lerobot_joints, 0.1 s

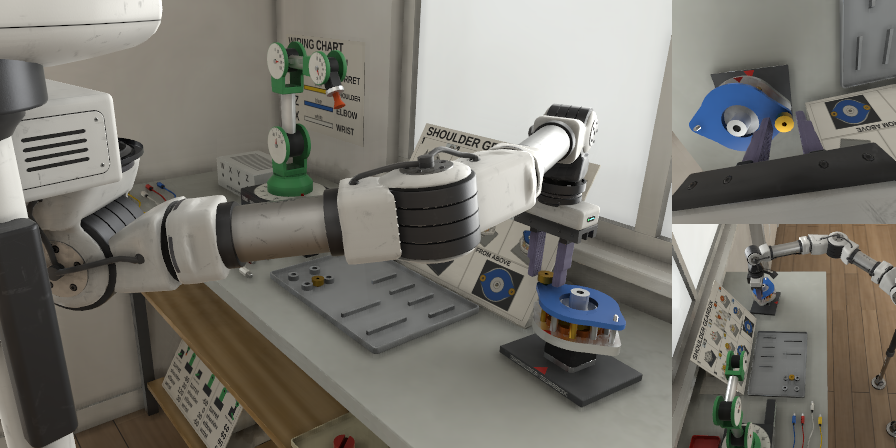R joints 57 99 -91 66 -81 92 -160, 827 -249 133, 1 1 -100, 17 98 1, 33. Torso joints 580. Base. Camera -10 -605 538, 67 65 -36, 69 -72 0
{"j1.pos": 56.6, "j2.pos": 98.8, "j3.pos": -91.0, "j4.pos": 66.2, "j5.pos": -81.0, "j6.pos": 92.1, "j7.pos": -160.3, "grip.pos": 30, "t1.pos": 580.1, "forward.pos": 0.0, "left.pos": 0.0, "turn_left.pos": 0.0}

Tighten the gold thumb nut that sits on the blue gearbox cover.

{"j1.pos": 56.6, "j2.pos": 98.7, "j3.pos": -90.9, "j4.pos": 66.1, "j5.pos": -81.0, "j6.pos": 92.2, "j7.pos": -161.8, "grip.pos": 10, "t1.pos": 580.2, "forward.pos": -0.1, "left.pos": 0.3, "turn_left.pos": 0.0}
